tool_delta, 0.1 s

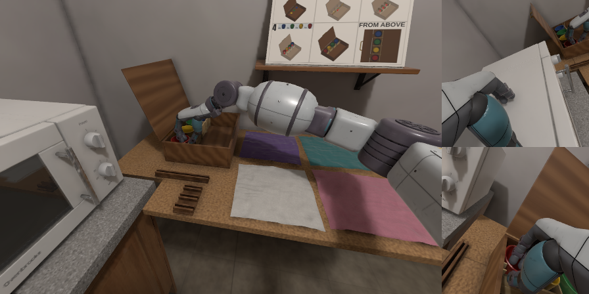R -133 338 607, -22 97 6, -91 -23 34, 13, tips 21 42 153, 30 76 154, 6 76 154. L -486 115 153, 0 100 0, 20 0 -98, 119, tips 21 14 152, 30 -130 154, 6 -130 154. Base. Head -12 31. Camera 1328, 0 52 85, 100 0 0

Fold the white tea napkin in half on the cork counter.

R500500500500500500503t500498500i500501500m499500500 B500500500 E500500
